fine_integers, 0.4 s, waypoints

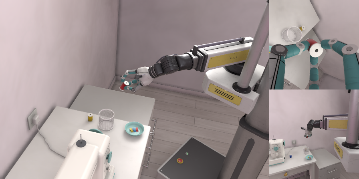R 401 507 1074, 70 35 -63, 67 -63 39, 25, tips 0 -19 146, 20 12 145, -16 9 146. Camera -318 1401 1893, 48 -65 -59, -76 -64 8
40096,50677,107449,24728,13354,13455,2457,0,-1891,14553,2015,1170,14533,-1626,912,14565

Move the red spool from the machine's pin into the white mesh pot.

40107,50639,96882,24606,13288,13728,999,-100,-690,13953,815,470,14033,-217,17,13763
